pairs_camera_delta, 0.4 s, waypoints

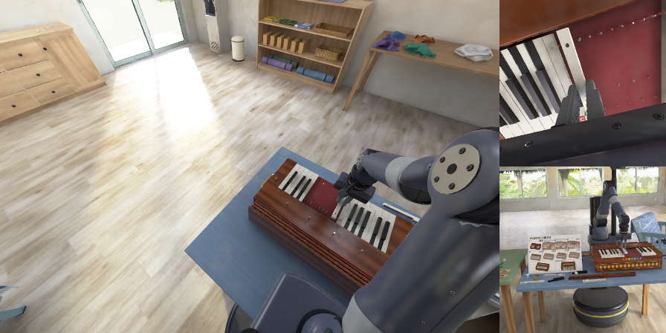R 348 130 681, 0 63 78, -79 -48 38, 12. Base. Camera 775, 0 -63 -78

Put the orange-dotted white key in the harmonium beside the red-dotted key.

position x=+0 y=+6 z=+8 rotation rx=+0.1 ry=+0.8 rz=+0.2 grip=-12 | base forward=+0 left=+1 turn_left=+0.0
